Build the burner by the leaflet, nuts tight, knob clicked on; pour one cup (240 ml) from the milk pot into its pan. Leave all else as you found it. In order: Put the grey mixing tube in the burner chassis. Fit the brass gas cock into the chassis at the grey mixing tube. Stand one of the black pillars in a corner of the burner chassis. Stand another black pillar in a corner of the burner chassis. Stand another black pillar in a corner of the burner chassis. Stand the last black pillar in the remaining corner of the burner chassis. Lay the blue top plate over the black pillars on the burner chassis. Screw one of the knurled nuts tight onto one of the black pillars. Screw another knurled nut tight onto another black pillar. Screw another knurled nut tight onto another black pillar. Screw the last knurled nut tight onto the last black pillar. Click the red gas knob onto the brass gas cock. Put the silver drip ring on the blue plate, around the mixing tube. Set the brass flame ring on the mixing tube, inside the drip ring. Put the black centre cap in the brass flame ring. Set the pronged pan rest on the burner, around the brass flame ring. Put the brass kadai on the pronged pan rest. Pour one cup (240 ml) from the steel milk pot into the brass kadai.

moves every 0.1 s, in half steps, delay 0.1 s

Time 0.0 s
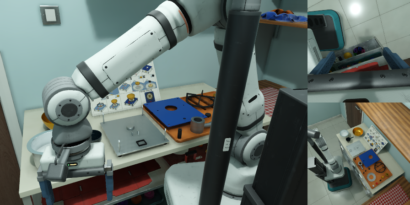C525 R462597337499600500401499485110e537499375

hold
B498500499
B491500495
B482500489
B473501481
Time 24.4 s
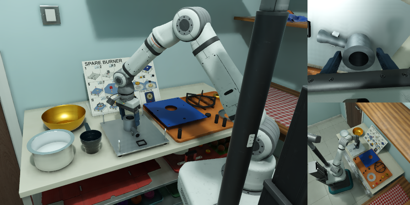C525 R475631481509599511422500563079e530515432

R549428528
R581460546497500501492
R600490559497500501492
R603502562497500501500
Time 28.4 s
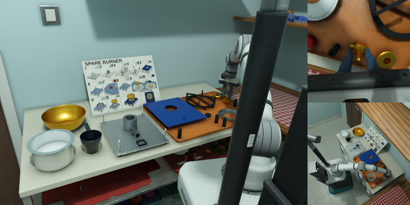C525 R615634565500600500423500563028e598541480

hold
hold
R500500500500500500493
hold
hold
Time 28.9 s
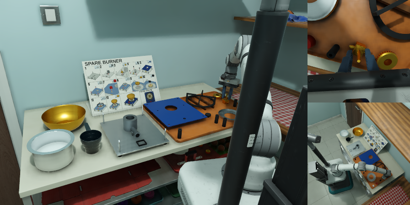C525 R615635565500600500423500563023e598542480

R501498498500500500493
hold
R500498500500500500495
hold
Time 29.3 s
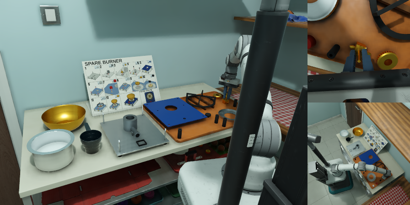C525 R615635565500600500423500563009e598542480

R500500500500500500497
hold
hold
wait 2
R500484500
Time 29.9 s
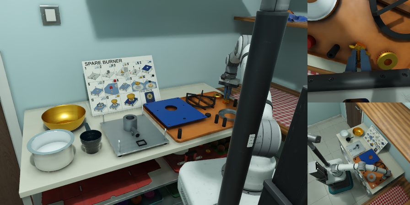C525 R615635565500600500423500563007e598542480

R500464500
R500430500
R497406497
R487390489500492500500
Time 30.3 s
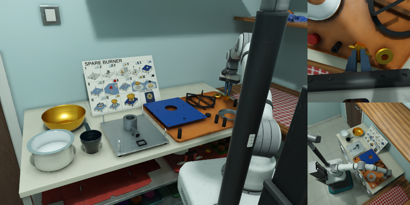C525 R615626565500600500423500563007e598539479

R473396475500480500500
R447428452500462500500
R427466431500446500500
R412490418500438500500
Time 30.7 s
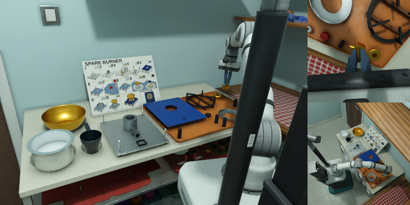C525 R608608558500600500412500548007e594528471

R411496415500436500500
R411498415499434502500
R411498417499434502500
R411498417499436502500
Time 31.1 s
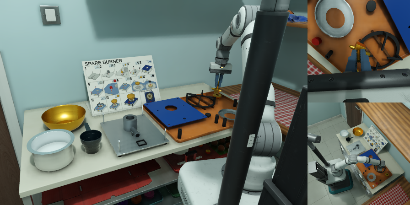C525 R590608541500600500400500504007e586514457

R411498417500436500500
R411498415498436499500
R411498417498436499500
R412498418499436502500
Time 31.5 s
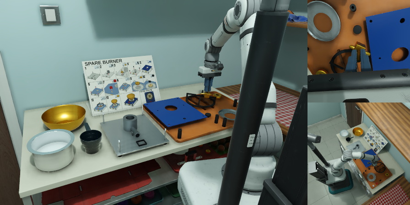C525 R572608524501600500408501460007e578505445

R412498418499436502500
R412498418499436502500
R411498417498436499500
R411498417498436499500
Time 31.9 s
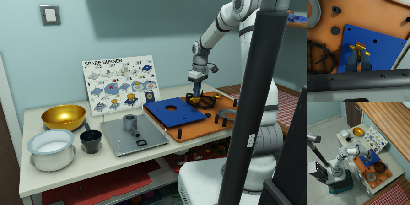C525 R554608508500600500435500424007e573500433

R411498417499436502500
R412498420499434502500
R412498418499436502500
R410498419498436499500
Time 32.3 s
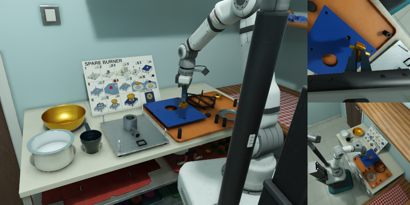C525 R536608491500600500476501403007e569497423

R411498417497436501500
R410498419499436502500
R411498417499436502500
R410498419500436500500
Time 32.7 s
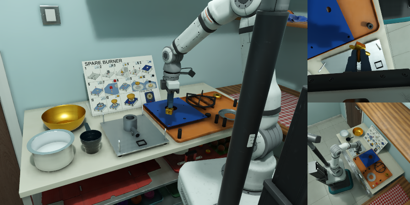C525 R518608474500600500520500402007e566496416

R410498419498436499500
R409498421497436501500
R409500421499436502500
R411512422499438502500
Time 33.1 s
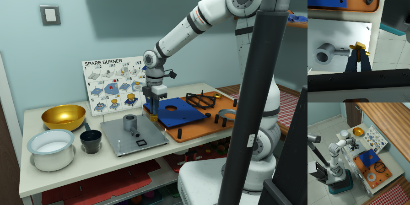C525 R500608458501600500561500421007e561496412

R420530427497442501500
R443560450497460501500
R470584477499480502500
R489578494
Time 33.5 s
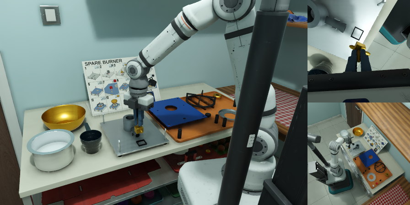C525 R486616445500600500585500447007e552498411

R496554499
R500524500
hold
hold
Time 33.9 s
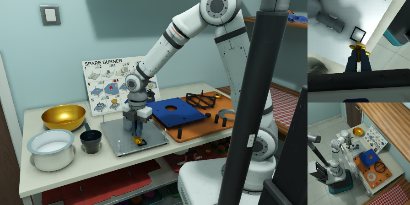C525 R485626444500600500585500448007e544502415

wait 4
R499500502
hold
hold
hold
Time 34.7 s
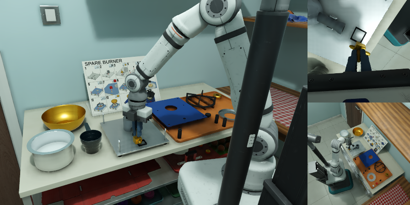C525 R485626445500600500585500447007e544502415

R503500503496500501500
R507502511490500503500
R513504522481500506500
R518506528476500508500
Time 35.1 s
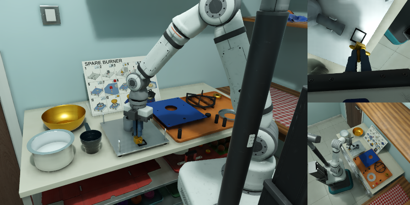C525 R486627446499600496585499447007e544502416

R516508527476500508500
R513510522480500508500
R508510513
R506510508
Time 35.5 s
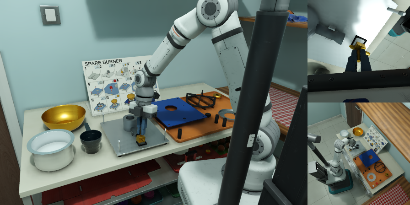C525 R489629451493598480585496448007e545504423

R502508505500500500500
R502504505
R501500503503500499500
R500498500508500496500
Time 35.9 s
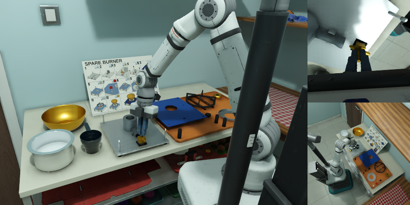C525 R490630452493598480585495448007e544505425

R499500497517500493500
R498502495524500492500
R498504495524500494500
R498506495517500493500
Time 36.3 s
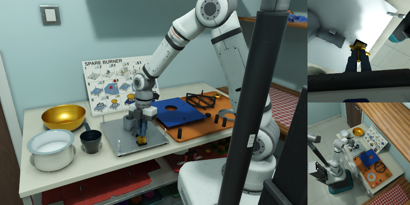C525 R490631451498600492585498447007e544504422

R498506495512500496500
R498504495510500497500
R499502497
hold
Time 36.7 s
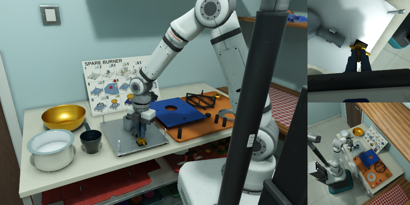C525 R489632451500600500585500447007e542504419

hold
R500500500500500500519
hold
hold
hold
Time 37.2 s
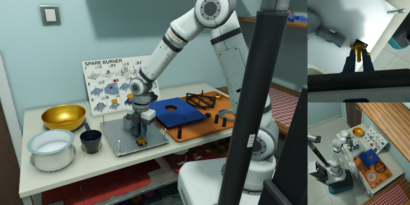C525 R489632451500600501585500447019e542504419

hold
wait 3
R500488500
R502470501
R508442503500506500500
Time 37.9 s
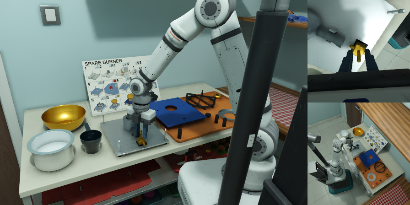C525 R489631451500600500585500447026e543503419

R519424507500516500510
R541436517500534500500
R565466527500552500500
R578492532498562499500
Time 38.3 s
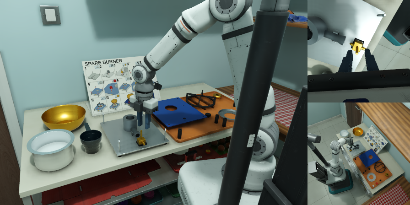C525 R493619452500600501578500438031e552499414

R580504533500566500500
R578508530501566498500
R578510530501564498500
R578510532500564500500
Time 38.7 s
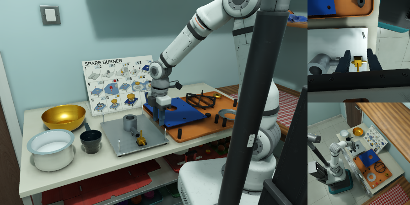C525 R509618459500600500543500410036e560497414

R578510532500564500500
R575508529501560498500
R567506526501554498500
R550504520501542498500
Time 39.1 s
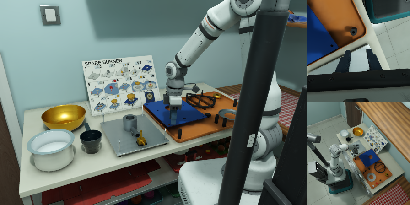C525 R524620465500600500500500400036e566496414

R533504514501528498500
R515502505
R506500502
R500500500500500500500
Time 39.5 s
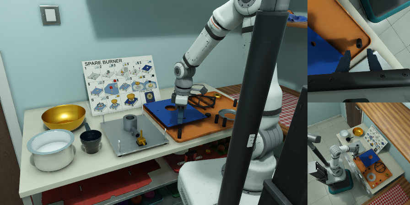C525 R532621468500600500479500402036e568496415

hold
hold
R500510500
R501522498
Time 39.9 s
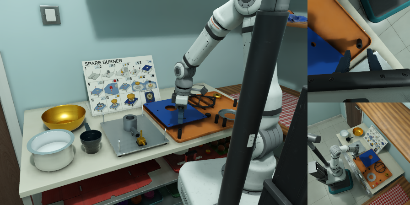C525 R532621468500600500478500402036e568496415

R499542497
R499556496
R499560496
R501554498
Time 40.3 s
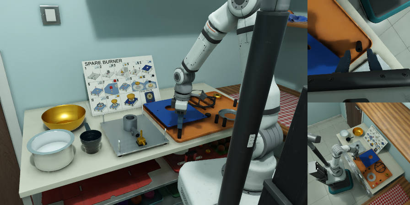C525 R532629468500600500479500402036e565497420

R500538500
R500524500
R500512500
hold
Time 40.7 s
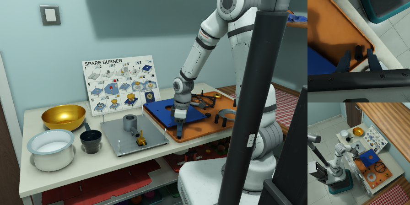C525 R532637468500600500479500402036e560500427

hold
hold
R500498500500500500495
hold
hold
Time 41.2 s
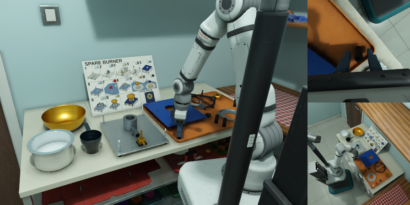C525 R532638468500600500479500402036e560500427

hold
R501500498500500500495
hold
R500500500500500500495
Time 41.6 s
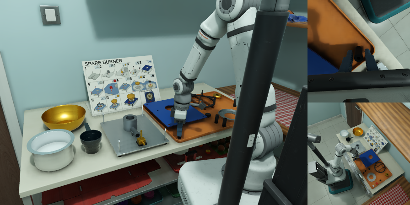C525 R532638467500600500479500402026e560500427

hold
R500500500500500500495
hold
R500500500500500500495
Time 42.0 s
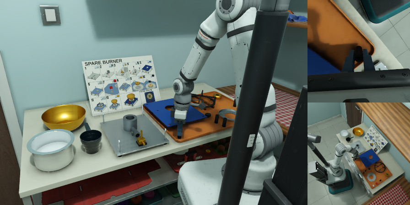C525 R532638467500600500479500402017e560500427

hold
R502500501500500500495
hold
hold
hold
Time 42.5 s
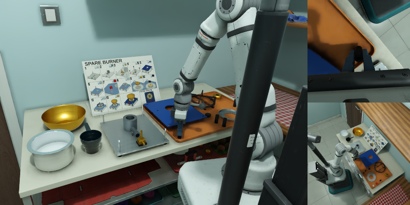C525 R532638467500600500479500402017e560500427

R498486499
R498468499
R500438500
R499414502
